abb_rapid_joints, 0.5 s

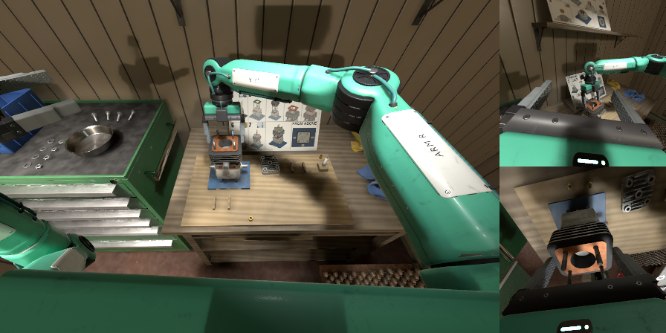R joints 95 -4 -100 59 -67 93 58, 605 109 213, -28 -2 -96, 6 -100 0, 106. L joints 26 34 44 140 -89 91 -4, 416 352 481, 79 -61 -7, -61 -78 -10, 110. Torso joints 655. Base. Head 2 50. Camera 131 5 641, 64 3 -77, 4 -100 0
T_ROB_R: MoveAbsJ [95.3,-3.8,-99.6,58.6,-66.6,92.9,57.8], vmax, fine, tool0;
T_ROB_R: g_MoveTo 105.7;
T_ROB_L: MoveAbsJ [25.6,33.5,43.9,140.4,-89.3,90.6,-4.3], vmax, fine, tool0;
T_ROB_L: g_MoveTo 110.0;
Set_torso [655.2];
Set_base [0.0,0.0,0.0];
Set_head [2.4,50.3];

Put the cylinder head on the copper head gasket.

T_ROB_R: MoveAbsJ [98.4,-1.7,-98.5,60.0,-66.3,94.6,57.5], vmax, fine, tool0;
T_ROB_R: g_MoveTo 105.8;
T_ROB_L: MoveAbsJ [25.7,33.6,43.8,140.6,-89.3,90.5,-4.1], vmax, fine, tool0;
